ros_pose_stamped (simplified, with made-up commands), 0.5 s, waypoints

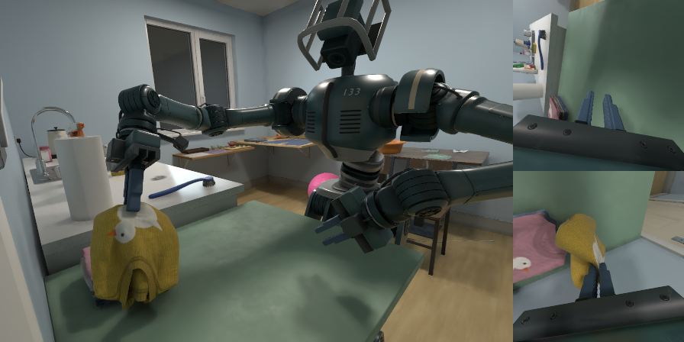R 688 -57 1035, 33 39 -86, -11 92 38, 6. L 371 135 920, 1 -79 -62, -6 61 -79, 18. Base. Camera 809 397 1182, -66 -71 -23, -72 69 -5
right_pose: {position: {x: 0.6881, y: -0.0568, z: 1.0353}, orientation: {x: -0.020, y: 0.964, z: 0.201, w: 0.176}}
right_gripper: {position: 0.0061}
left_pose: {position: {x: 0.3707, y: 0.1354, z: 0.9197}, orientation: {x: 0.028, y: -0.899, z: 0.438, w: 0.010}}
left_gripper: {position: 0.0182}
base: {forward: 0.0000, left: 0.0000, turn_left: 0.000}

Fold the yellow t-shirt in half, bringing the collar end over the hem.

right_pose: {position: {x: 0.6880, y: -0.0565, z: 1.0356}, orientation: {x: -0.020, y: 0.963, z: 0.201, w: 0.176}}
right_gripper: {position: 0.0074}
base: {forward: -0.0001, left: 0.0000, turn_left: 0.000}
